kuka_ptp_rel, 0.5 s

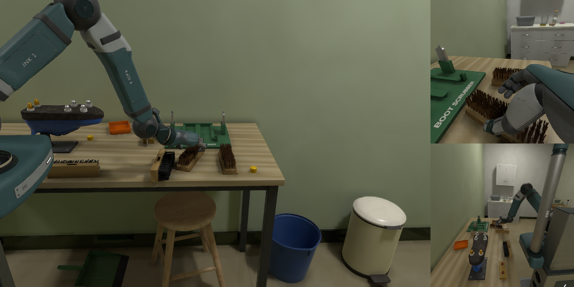R joints -34 43 119 -38 57, 535 364 56, 12 69 -72, 99 -14 4, 56, tips 15 11 125, 21 82 125, 4 83 125. Torso joints 588. Base. Camera 510 -660 522, 10 91 -40, 99 -10 2

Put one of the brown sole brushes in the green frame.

PTP_REL {A1 0.11, A2 2.06, A3 -0.69, A4 -1.37, A5 -0.06}
GRIP(53.9)
SET_thumb({thumb_x 0.0, thumb_y 1.9, thumb_z 0.0})
SET_index({index_x -0.1, index_y -2.9, index_z -0.7})
SET_middle({middle_x 0.0, middle_y -2.4, middle_z 0.0})
